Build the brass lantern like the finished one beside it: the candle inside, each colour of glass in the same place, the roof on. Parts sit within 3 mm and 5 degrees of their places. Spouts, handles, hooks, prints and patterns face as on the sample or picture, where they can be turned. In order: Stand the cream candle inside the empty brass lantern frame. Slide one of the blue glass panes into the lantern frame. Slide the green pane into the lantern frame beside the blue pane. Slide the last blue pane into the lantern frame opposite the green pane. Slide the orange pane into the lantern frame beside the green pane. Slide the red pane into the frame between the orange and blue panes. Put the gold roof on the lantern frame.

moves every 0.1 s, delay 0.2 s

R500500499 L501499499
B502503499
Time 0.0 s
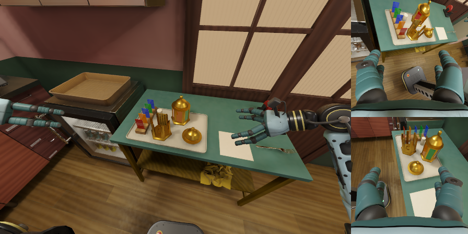C544 R559584323428558538542492590112t519434631i519566631m481566631r481434631e612599242 L400568316559567545580460455112t519566631i519434631m481434631r481566631e378581234

B507510497
L499500500 B513519494
B520528491
B526536488
B531543486
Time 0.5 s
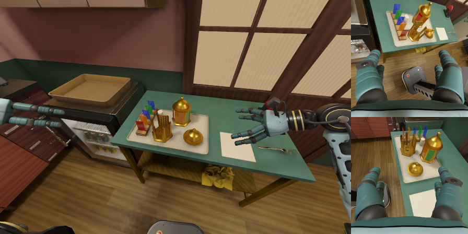C544 R558584323428558538542492590112t519434631i519566631m481566631r481434631e610599243 L400568317559567545580460455112t519566631i519434631m481434631r481566631e377581235

B534548484
B537551483
R500499499 B538552483
L500500499 B537552483
B536550484
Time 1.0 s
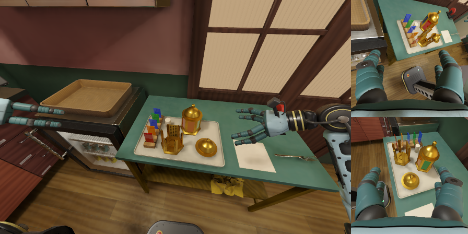C544 R559584323428558538542492591112t519434631i519566631m481566631r481434631e612599242 L400568316559567545580460455112t519566631i519434631m481434631r481566631e378581234

B533547485
B529541486
B524534488
B519526492
B512518495
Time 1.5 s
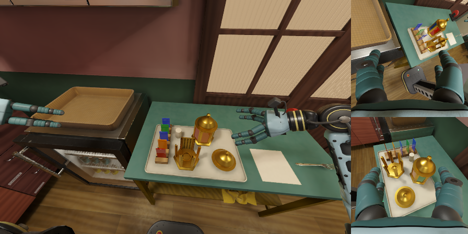C544 R559584322428558538542492590112t519434631i519566631m481566631r481434631e613598241 L401569316559567545580459455112t519566631i519434631m481434631r481566631e379581233

B506508497
hold
hold
hold
hold
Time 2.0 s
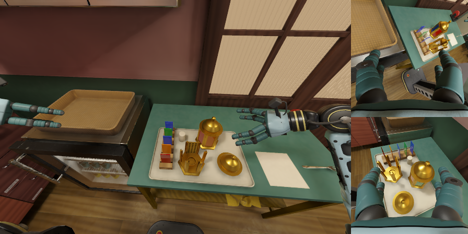C544 R559584322428558538542492591112t519434631i519566631m481566631r481434631e612599242 L401568316559567545580460455112t519566631i519434631m481434631r481566631e378581234

hold
hold
hold
hold
R496500502t500509500i500491500m500491500r500509500 L506499503499499500500t500490500i500510500m500510500r500490500
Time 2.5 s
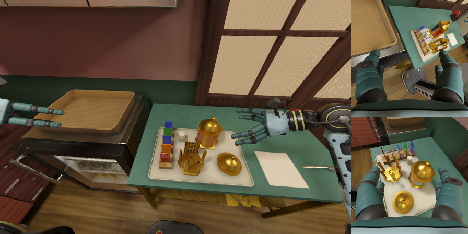C544 R559584322428558538542492591112t519434631i519566631m481566631r481434631e612598242 L400568316559567545580460455112t519566631i519434631m481434631r481566631e378581234

R488500506499500499500t500512500i500488500m500488500r500512500 L512500508498498499500t500488500i500512500m500512500r500488500
R476500513496501495500t500511500i500489500m500489500r500511500 L520500514493494498500t500489500i500512500m500512500r500488500
R465500519493503490500t500511499i500490499m500490499r500510499 L526499517488491496500t500489500i500511500m500511500r500489500
R457501524491504486500t500511500i500489500m500489500r500511500e489481556 L528499518485488495500t500489500i500511500m500511500r500489500
R453502527489504483500t500511500i500489500m500489500r500511500e477480565 L528498517483486495500t500489500i500511500m500511500r500489500
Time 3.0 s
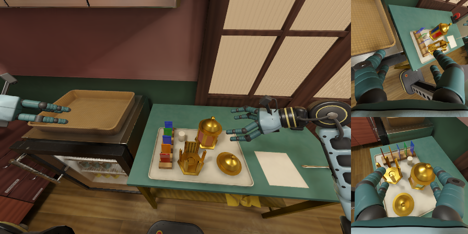C544 R552584327432563536542493590090t519447631i519553631m481553631r481447631e611596250 L406568321558569543581455463090t519553631i519447631m481447631r481553631e376577236

R451504527489504482500t500512500i500488500m500488500r500512500e466480568 L527498517482485495500t500489500i500511500m500511500r500489500
R450507527488504481500t500512500i500489500m500489500r500511500 L527497517482485494500t500489500i500511500m500511500r500489500
R450511527488505481500t500512500i500489500m500489500r500511500 L528498517482485494500t500489500i500511500m500511500r500489500
R451515526488505481500t500507500i500488500m500488500r500512500 L528497517482484494500t500488500i500511500m500511500r500489500
R453521525489505481500t500505500i500494500m500494500r500506500 L527498518482484494500t500488500i500512500m500512500r500488500
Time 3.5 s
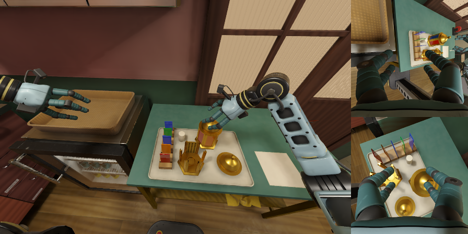C544 R532588338453584526546498589056t519466631i519538631m481538631r481462631e598586277 L418568328555575536582443494057t519535631i519462632m481462632r481538631e374564243

R457527523489505481500t500504500i500495500m500495500r500505500e450472536 L527498518482485494500t500487500i500512500m500512500r500488500
R462534521489505481500t500504499i500495499m500495499r500505499 L527499518482485494500t500487500i500513500m500513500r500487500
R467540518488505481500t500511497i500483496m500483496r500517496 L528499518482485494500t500494499i500513499m500513499r500487499
R474546514488504482500t500504499i500494499m500494499r500506499 L528500519482485495500t500494499i500506499m500506499r500494499
R480549510489504483500t500498501i500501501m500501501r500499501 L527501520482485495500t500497500i500506500m500506500r500494500
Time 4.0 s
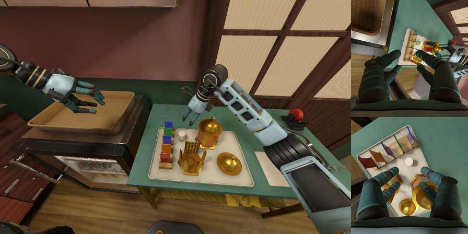C544 R514601348481597512552500586037t519474630i519527631m481527631r481473631e576576292 L429568336555579526574439528022t519517631i519479632m481479632r481521632e376548253

R487547506492503486500 L526502520483485495500t500493498i500509497m500509497r500491497
R493541503495502491500i500505501m500505501r500495501 L526503520483484494500t500499500i500503500m500503500r500497500
R498531500498501495500 L526504519482484494500t500492497i500512495m500512495r500488495e519481529
R500520499 L526505519482484494500t500502501i500498501m500498501r500502501
R501510498i500501500m500501500r500499500 L526507519482485494500
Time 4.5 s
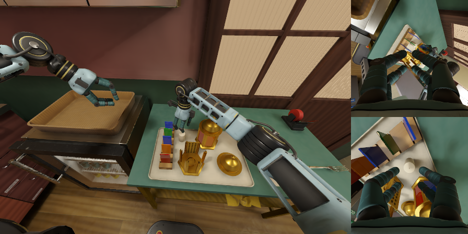C544 R509620351500600500555500583039t519472631i519527631m481527631r481473631e560575294 L440569345556581517560446560008t519512630i519488630m481488630r481512630e383535264

L525508519483485495500
L523510519483485495500
R501500499 L522512519482485495500
L521514518482485494500
L519516517483485494500
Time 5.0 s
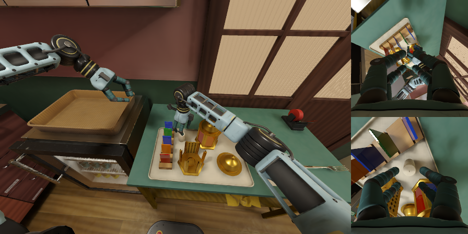C544 R508622351500600500555500583039t519472631i519528631m481528631r481472631e559576294 L450574354560580508540462584012t519514631i519486631m481486631r481514631e392530277

L518519516483485494500
L516521514483485495500
L513524513482485495500
L511527511483485495500
L508531508485487496500
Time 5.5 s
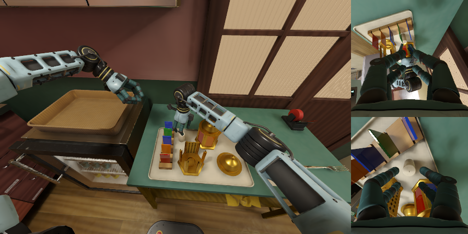C544 R508622351500600500555500583040t519472631i519528631m481528631r481472631e559576294 L457582361566575501517484597012t519514631i519486631m481486631r481514631e401532287

L506533506489490497500
L503528503493494498500
L502520500
L501511499
hold
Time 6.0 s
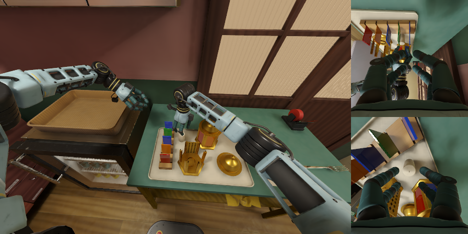C544 R508622351500600500555500583040t519472631i519528631m481528631r481472631e559576294 L459595364569572498503500600012t519514631i519486631m481486631r481514631e405538292

hold
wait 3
R501499498 L502498497
R501499497
L502498497
hold
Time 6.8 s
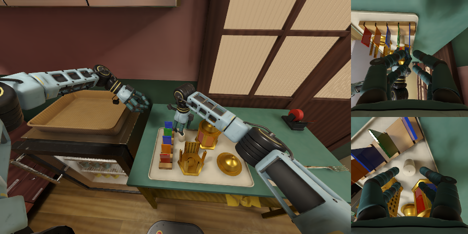C544 R508622351500600500555500583040t519472631i519528631m481528631r481472631e560576294 L459596364569572498503500600012t519514631i519486631m481486631r481514631e404539292

hold
R501505499t500504500i500496500m500496500r500504500
R502512499t500504499i500495499m500495499r500505499
R502522499t500503500i500497500m500497500r500503500
R502527499t500505499i500492498m500492498r500508498
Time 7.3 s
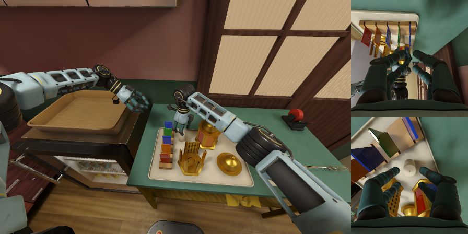C544 R508624351500600500555500583035t519475631i519526631m481526631r481474631e560577293 L460596364569572498503500600012t519514631i519486631m481486631r481514631e404538292

R501525499t500501500i500499500m500499500r500501500
R501518498t500499500i500501500m500501500r500499500
R501510498i500503501m500503501r500497501
hold
hold
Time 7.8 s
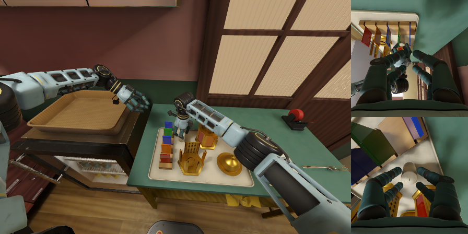C544 R509633350500600500555500583031t519476631i519523631m481523631r481477631e559580292 L460596364569572498503500600012t519514631i519486631m481486631r481514631e404538292

Rt500504500i500495500m500495500r500505500
Ri500495500m500495500r500505500
Rt500504500i500495500m500495500r500505500
Rt500504500i500495500m500495500r500505500
Rt500504500i500495500m500495500r500505500
Rt500504500i500495500m500495500r500505500
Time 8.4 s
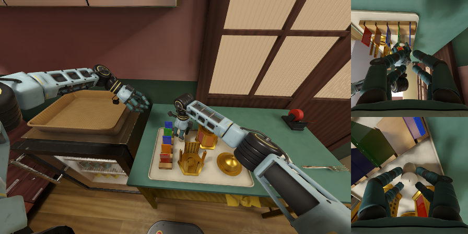C544 R509634350500600500555500583024t519480631i519519631m481519631r481481631e559580292 L460596364569572498503500600012t519514631i519486631m481486631r481514631e404538292

Rt500504500i500495500m500495500r500505500
Rt500501500i500499500m500499500r500501500
Rt500504498i500492497m500493497r500508497
Rt500509496i500484493m500486493r500515493
R501498499t500513495i500479491m500481491r500520491
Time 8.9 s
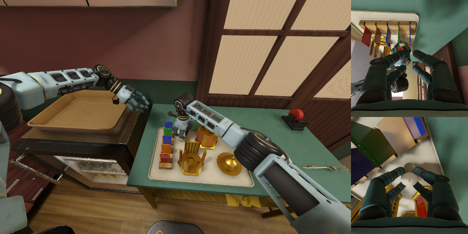C544 R509634351500600500555500583017t519483631i519516632m481515631r481484631e559580292 L460596364569572498503500600012t519514631i519486631m481486631r481514631e404539292

R500492499r500518492
R500484499500501500500t500511496m500484493
R501471498500504500500e499492503
R501460498500509500500
R501454498500515501500
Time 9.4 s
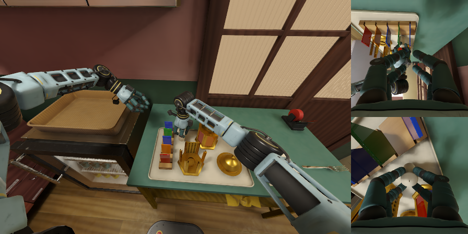C544 R508629351500600500556500583013t519485630i519514631m481512630r481487630e559578293 L460596364569572498503500600012t519514631i519486631m481486631r481514631e404538292

R501452498500520500500
R502452497500523500500
R502454495500524500500e502477505
R504458487500524500500e511476505
R507462479500524500500e520478503 Le504498502
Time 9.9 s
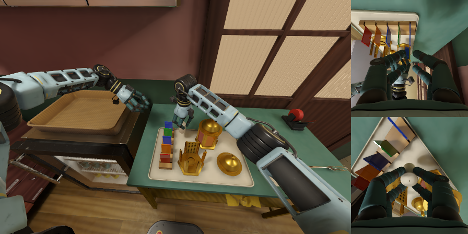C544 R509609350500600500577500563013t519485630i519514631m481512630r481487630e560571295 L460596364569572498503500600012t519514631i519486631m481486631r481514631e404538292

R510473468500524500500e529486500
R512483461499524500500e534490497
R514493456499524500500e537491495
R514498454499524500500e537491493
R514500454499524500500e537488491
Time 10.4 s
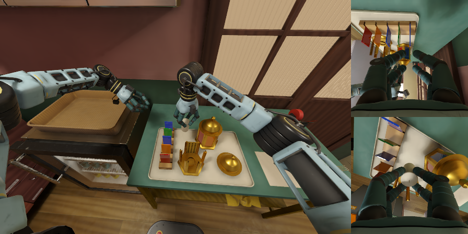C544 R512598338500600502595500532013t519485630i519514631m481512630r481487630e573565295 L460596364569572498503500600012t519514631i519486631m481486631r481514631e405538292

R513501454498524501500e535483490
R513502455498521501500e533480489
R512504459498518500500e526485490
R510506469498512500500
R506508480i500481491m500485494
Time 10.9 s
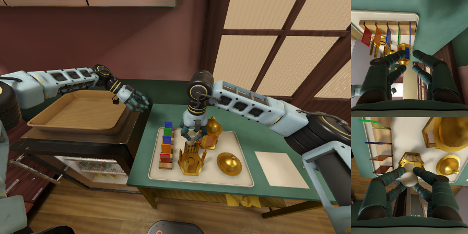C544 R518598319500600501600500499013t519485630i519514631m481512630r481487630e588558291 L459595364569572498503500600012t519514631i519486631m481486631r481514631e405538292

R503506489
hold
hold
L501499498
hold
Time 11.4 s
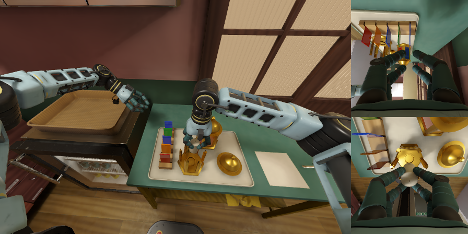C544 R519600314500600500600500494013t519485630i519514631m481512630r481487630e591558289 L460595364569572498503500600012t519514631i519486631m481486631r481514631e405538292

R501500499
hold
hold
R501500499
hold
R500500499
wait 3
R501504499
R501510500
R501522500
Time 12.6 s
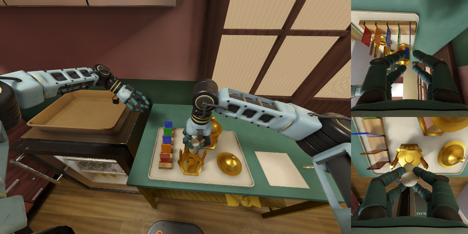C544 R519601314500600500600500494013t519485630i519514631m481512630r481487630e590558289 L460595364569572498503500600012t519514631i519486631m481486631r481514631e405538292

R500532500
R500541499
R500545499
R501542499
R501536499t499510496i501481491m501486494r501517493
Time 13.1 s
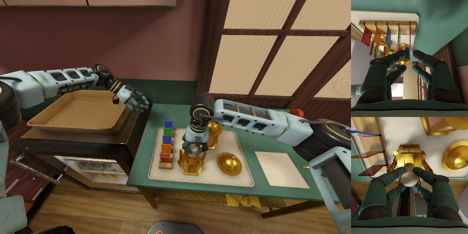C544 R519615315500600499600500494013t519485630i519514631m481512630r481487630e591565289 L460595364569572498503500600012t519514631i519486631m481486631r481514631e405538292

R501527499
R501519498
R501513498
R501510499t500508497i501485493m501489495r501513494
R500506499t500503499i500495498m500496498r500504498
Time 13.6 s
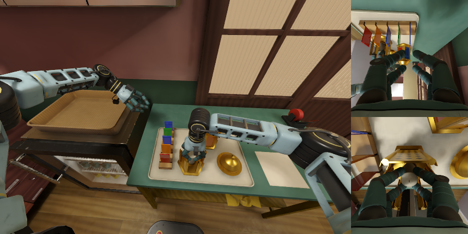C544 R519627315500600500600500494013t519485630i519514631m481512630r481487630e591570288 L460595364569572498503500600012t519514631i519486631m481486631r481514631e405538292

Rt500499500i500501500m500501500r500499500
Rt500497500i500503500m500503500r500497500
Rt500495500i500504500m500505500r500495500
R501500499m500504500r500496500
Ri500503500
